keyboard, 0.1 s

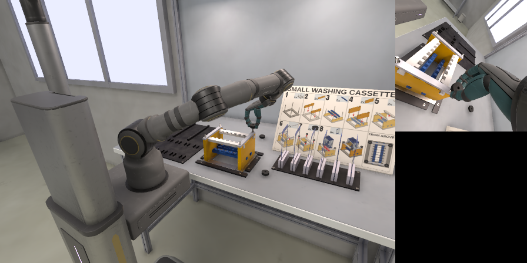R 200 358 851, 0 100 0, -67 0 74, 20, tips 14 23 106, 17 56 106, 3 55 105. Base. Camera 502, -3 40 92, 100 8 0

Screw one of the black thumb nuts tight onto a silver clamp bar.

> a1 f2 x15
